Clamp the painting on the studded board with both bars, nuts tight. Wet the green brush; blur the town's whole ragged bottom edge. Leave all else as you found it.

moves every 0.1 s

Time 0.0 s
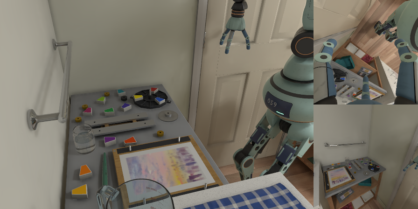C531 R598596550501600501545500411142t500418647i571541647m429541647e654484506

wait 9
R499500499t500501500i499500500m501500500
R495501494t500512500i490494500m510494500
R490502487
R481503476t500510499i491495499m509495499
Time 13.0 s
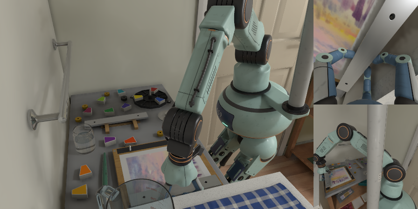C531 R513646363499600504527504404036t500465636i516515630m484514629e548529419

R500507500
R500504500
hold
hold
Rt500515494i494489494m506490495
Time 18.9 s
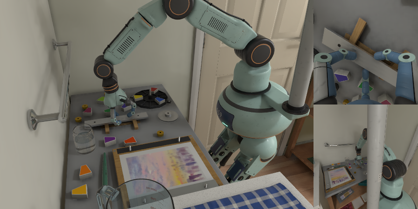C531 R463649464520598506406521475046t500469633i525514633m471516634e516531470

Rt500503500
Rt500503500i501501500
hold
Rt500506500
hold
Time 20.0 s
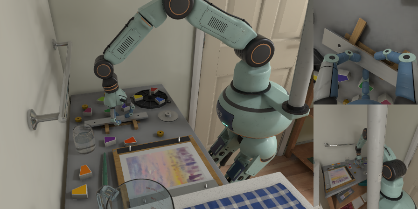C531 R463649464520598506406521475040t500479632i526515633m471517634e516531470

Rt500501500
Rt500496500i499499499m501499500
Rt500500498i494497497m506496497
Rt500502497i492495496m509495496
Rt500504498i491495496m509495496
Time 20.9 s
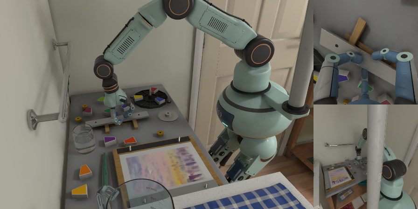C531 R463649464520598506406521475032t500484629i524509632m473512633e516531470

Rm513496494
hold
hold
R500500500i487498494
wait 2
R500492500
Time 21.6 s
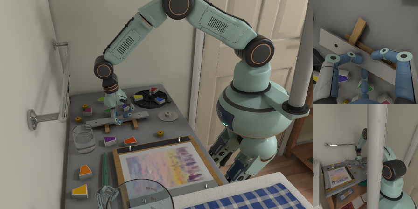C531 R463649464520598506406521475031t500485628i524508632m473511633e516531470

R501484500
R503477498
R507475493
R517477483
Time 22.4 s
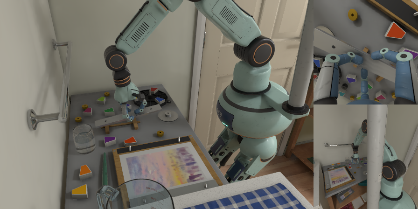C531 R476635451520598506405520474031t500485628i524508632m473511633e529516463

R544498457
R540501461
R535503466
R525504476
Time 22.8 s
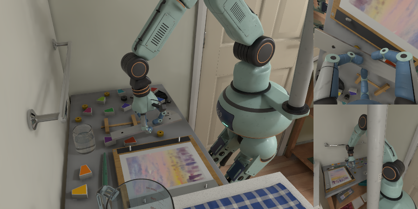C531 R496635431520598506406521474031t500485628i524508632m473511633e537511455

R515505486
R507504493
hold
hold
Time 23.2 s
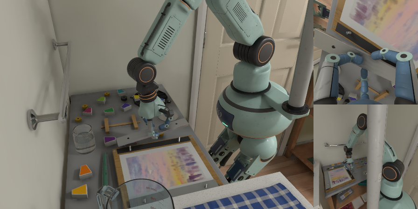C531 R500637427520598506406521474031t500485628i524508632m473511633e538511453

hold
hold
R503499494499502503500
R505500487498503507500
R506505486498503509500
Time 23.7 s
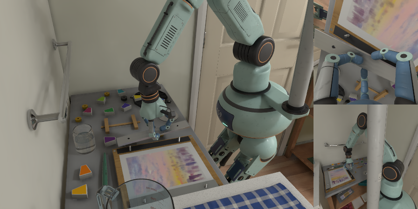C531 R501637424516599504404516476031t500485628i524508632m473511633e539510452

R505509488499502508500
R502510493499501504500
R500510498
R500509500
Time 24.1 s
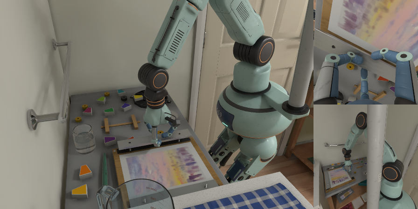C531 R502642421509600503403509477031t500485628i524508632m473511633e540510450

R500508500
R500507500
R500508500
R500507500
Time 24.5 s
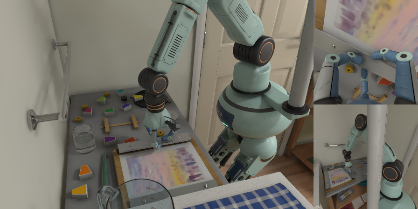C531 R502645421509600503403509477031t500485628i524508632m473511633e538512449

R500507500
hold
hold
hold
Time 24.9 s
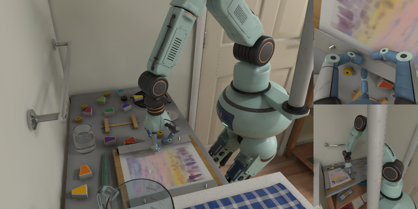C531 R502647421509600503403509477031t500485628i524508632m473511633e537514448

hold
Ri489497494m512496495
Rt500496502i492499496m509498496
R500498500t500488504i499503499m503501499
R500497500t500484505i503508501m499504500
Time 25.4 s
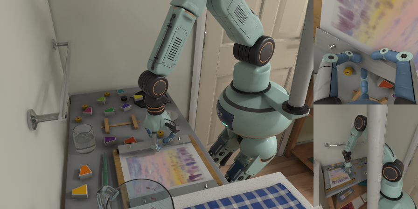C531 R502647421509600503403509477036t500478631i525510632m473511633e537513448

R500496500t500486504i504508501m498504500
R500497500t500493501i504506501m498505500
R500497500t500498500i502502501m500503500
R500495500
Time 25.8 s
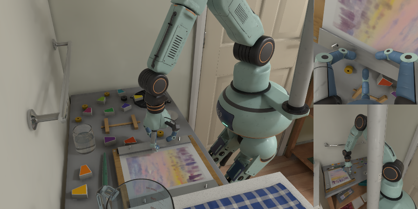C531 R502646421509600502403509477049t500468633i528516633m472516633e538513449

R500490501
R500484504500500501500
R501477513499500504500
R502474522499500506500
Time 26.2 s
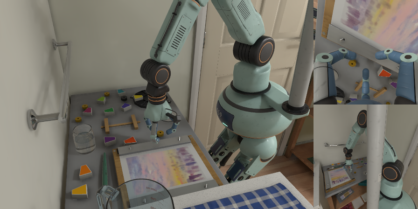C531 R502637424505600502403505477049t500468633i528516633m472516633e542507453

R502479523499500506500
R501487518499500504500
R500494509500500502500
hold
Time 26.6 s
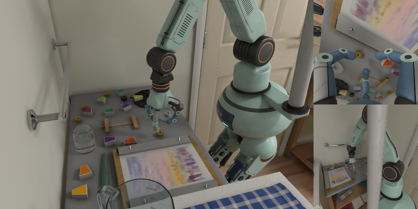C531 R503632431499600500403500477049t500468633i528516633m472516633e548501459

hold
hold
Rt500494505i505503505m495503505
Rt500479513i518511513m482510513
Rt500465514i528516514m471516514
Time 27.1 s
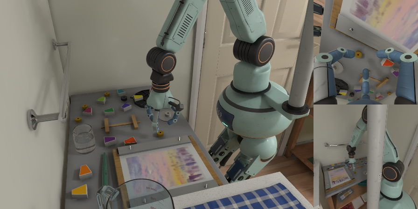C531 R503632431499600501403500477064t500460640i535520640m466520639e548501459

Rt500462508i532518508m467519509
Rt500472501i523513502m478513502
Rt500485498i515509498m486508498
hold
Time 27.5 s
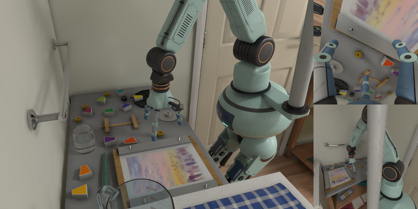C531 R503632431499600501403500477141t500420647i568539648m433539647e548501459

Ri503502499
Rt500499500m498501500
hold
R500500501500501500500t500506500i495497500m506497500
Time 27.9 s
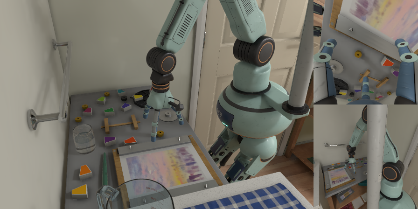C531 R503632431499600501403500477142t500418646i571541646m429541646e548501459

R500499507500503500500t500513500i489494500m511494500
R501498513500505500500t500512500i490494500m510494500
R501502519499508500500t500509500i491494500m509494500
R501509520499509500500t500506500i490494500m510494500
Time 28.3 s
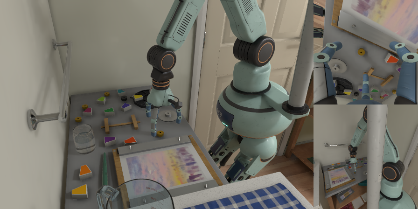C531 R503632436499600500401499485121t500432647i559534647m441534647e549500461

R500514515500506500500t500504500i490494500m510495500
R500514508501503500500t500505500i490495500m510495500
R500509503t500507500i490495500m510494500
R500503501500501500500t500508500i490494500m510494500
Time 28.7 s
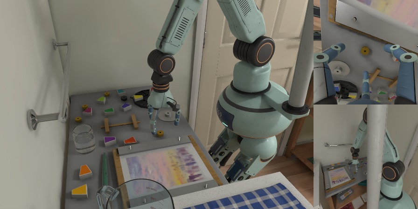C531 R503638440500600500400500491097t500439647i547527647m453527647e546502461

Rt500508500i490494500m510494500
Rt500508500i490494500m510494500
Rt500509500i490494500m510494500
Rt500509500i489494500m511494500
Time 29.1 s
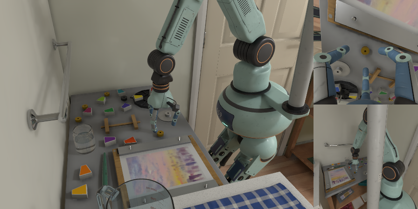C531 R503638440500600500400500491071t500450647i535520647m465520647e546502462

Rt500511500i489494500m511494500
Rt500512500i495497500m505497500
Rt500512500i495497500m504497500
Rt500512500
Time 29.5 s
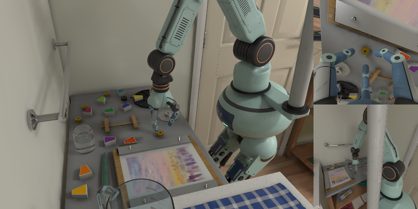C531 R503638440500600500400500491048t500464647i526515647m474515647e546502461

Rt500509497i486492495m513492495
Rt500505500i499499500m501500500
hold
Rt500500501
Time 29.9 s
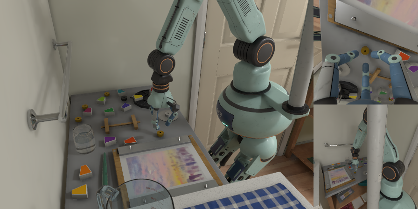C531 R503638440500600500400500491035t500472647i521512646m478512646e546502461

hold
hold
R500509500
R500518500500499500500
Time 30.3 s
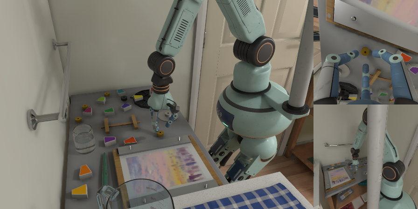C531 R503640440500600500400500491039t500472647i523513647m476514647e545502461

R500521500
R500521500
R500517500
R500511500
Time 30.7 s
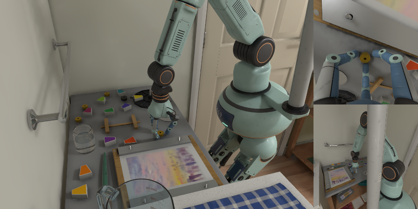C531 R503648440500600500400500490039t500472647i523513647m476514647e539508458

hold
R500501500
hold
hold
Rt500510500i495497500m505497500
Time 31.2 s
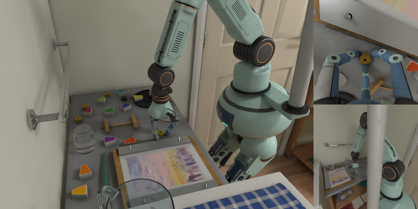C531 R503649440500600500400500490038t500473647i523513647m476514647e538508458

hold
Rt500505500i495497500m505497500
Rt500503500i495497500m505497500
Rt500506497i492495496m508495496
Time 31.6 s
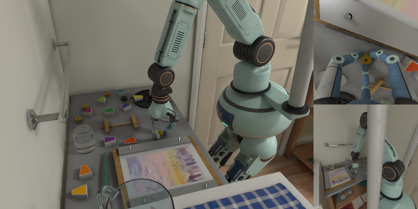C531 R503649440500600500400500490024t500481647i518510647m482510647e538508458

Rt500516493i481490489m519489489
Rt500521489i475486483m525486483
Rt500519490i478488486m524487485
R500496500
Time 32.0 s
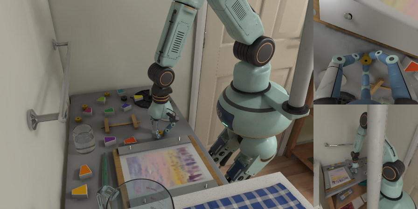C531 R503649440500600500400500490020t500484646i516508645m483510646e538508458

R500489500500499500500t500517491i479489487m522487486
R502479499i479489488
R504468498500499500500
R510461492500496500500t500516491
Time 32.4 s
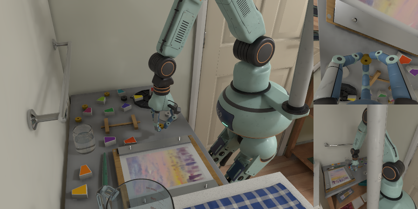C531 R504638439499600500401499489020t500484646i516509645m483510646e544503461

R521462483500492499500t500517491i478489487m523486485
R529471476500490499500t500518490i477488486m524485484
R532484473500490500500
R528495477500491500500m525485484
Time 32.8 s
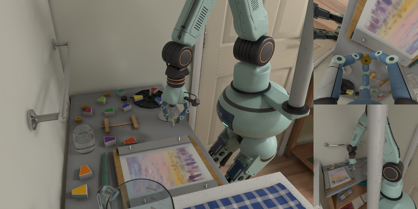C531 R516627429499600500403499474020t500484646i516509645m483510646e557495461

R519503485500493499500
R510506492
hold
hold
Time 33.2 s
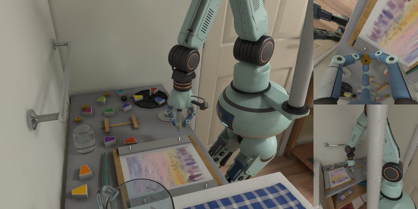C531 R520629426500600500405500470020t500484646i516509645m483510646e558495459

hold
hold
hold
R501506500
R501513500501499500500
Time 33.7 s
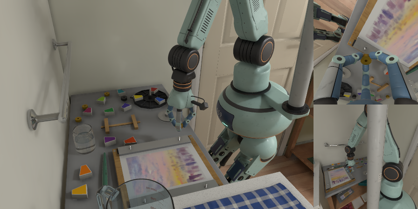C531 R520629426500600500405500470020t500484646i516509645m483510646e558495459

R501518500502499500500
R501520500502500501500
R501517500i477489486
R501511500
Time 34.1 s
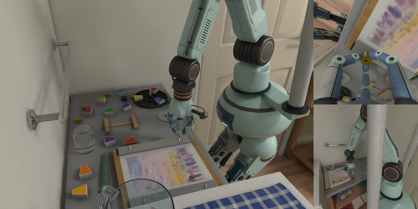C531 R521638426499600502405500469020t500484646i516509645m483510646e553499454

R500508500
R500507500
R500507500
R500507500
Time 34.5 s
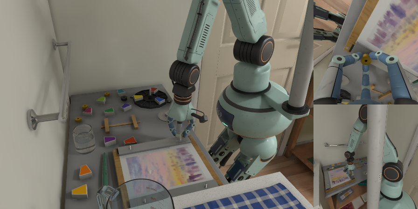C531 R521641426499600502405500469020t500484645i515509645m483510646e551501453

R500504500
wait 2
Rt500514493i482491490m520489488
Rt500505498i494497497m507496497
Rt500499500i501500500m499500500
R499501500t500497500i503502500m498501500
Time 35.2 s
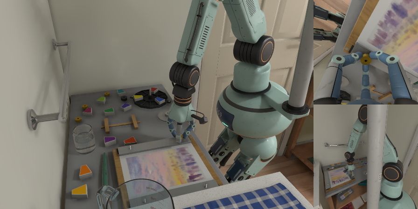C531 R521642426499600502405500469022t500482646i516510646m481510646e550502452

Rt500495500i504502500m496502500
Rt500492500i506504500m495503500
Ri505503501m497502500
Ri503502501
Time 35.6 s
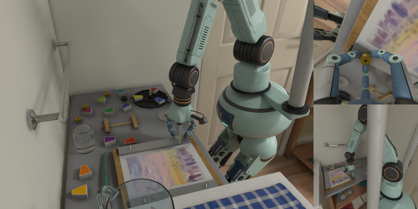C531 R521642426499600502405500469036t500474646i522513646m477513646e550502452

R499500501
R490499508499500500500
R483499513498500499500
R490499502t500500501
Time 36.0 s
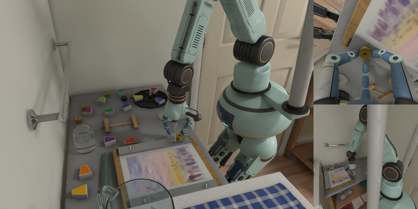C531 R517642429500600501405500469037t500473646i523513647m477513646e548502454

R502500485
R507500473
R507500471t500504499
R510500491t500505498
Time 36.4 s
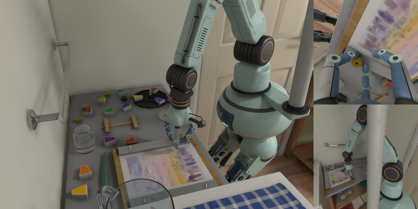C531 R519642419500600501405500469037t500473647i523513647m477513646e549503450

R515500515t500502499
R520500524
R521501522t500499500
R503501513
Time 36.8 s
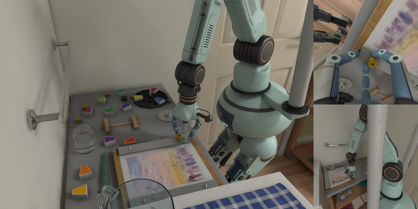C531 R527642428500600500405500469038t500474646i523513647m476514647e552500453

R480500506m502497499
R470500506500500500500m501499500
R472500507
R488500495i495500499
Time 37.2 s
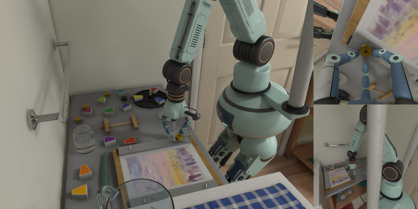C531 R516642430500600500405500469038t500473646i524514647m477513646e548502455

R505500479i498500499
R510500471
R507500471t500504499
R509501492t500505499i501500500
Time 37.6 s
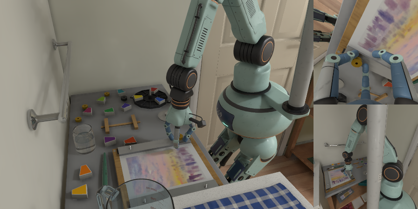C531 R519642419500600501405500469037t500473646i522514646m477513647e549503450

R515501515t500502500
R521500523
R521500521
R502500513
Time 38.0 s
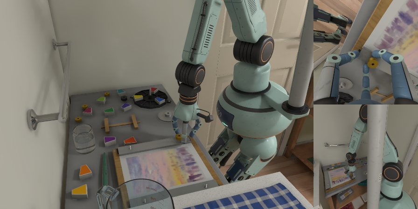C531 R526642427500600500405500469038t500474646i523513646m476515647e552500453

R480500506
R470500506
R472500507i497502500
R488500495i495500500
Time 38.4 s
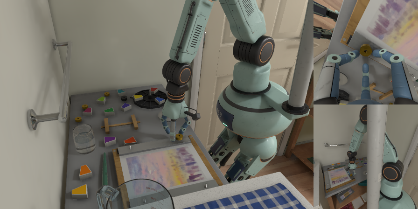C531 R515642430500600500405500470037t500474646i524514646m477513647e548502455

R505500479i498500500
R510501471
R507500470
R509501491t500505499
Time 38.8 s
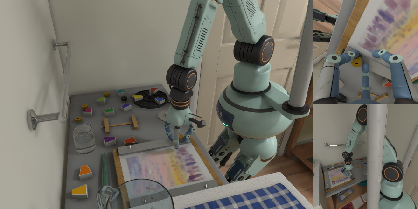C531 R519642420500600501405500469037t500473647i523514647m477513647e549504450

R515501514
R521500524t500500499
R521500522t500499500
R503500513m502494499
